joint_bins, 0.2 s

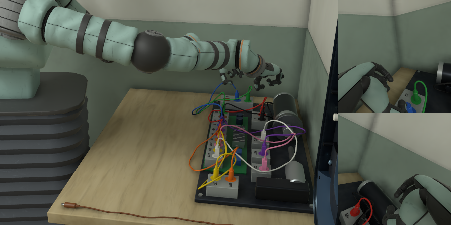R joints 74 31 -71 56 73 -30 53, 702 -54 999, 16 41 -90, 96 14 24, 11, tips 15 23 90, 14 56 91, 5 36 62. L joints 36 17 -19 78 14 -63 101, 663 166 941, 47 -42 -78, -76 -63 -12, 27, tips 13 -12 92, 13 -67 91, 5 -36 62. Torso joints 330. Base. Camera 290 -1313 1484, 9 91 -40, 100 -10 1

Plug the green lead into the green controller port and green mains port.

128 128 128 127 129 128 127 35 128 128 128 128 128 128 128 128 128 129 128 128 125 127 130 128 97 128 129 127 128 128 128 128 128 128 128 128 128 128
